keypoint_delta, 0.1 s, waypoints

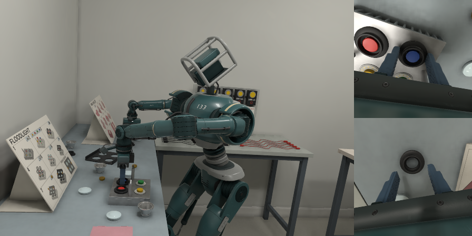R -257 514 1800, -1 100 -1, -97 -1 -25, 55. L -189 517 1144, 1 100 1, -17 -1 98, 50. Base. Camera 574, 2 20 98, 100 -9 0

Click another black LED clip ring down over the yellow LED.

R501533499500500500500500500 L499500501502500499501500499 B500500500
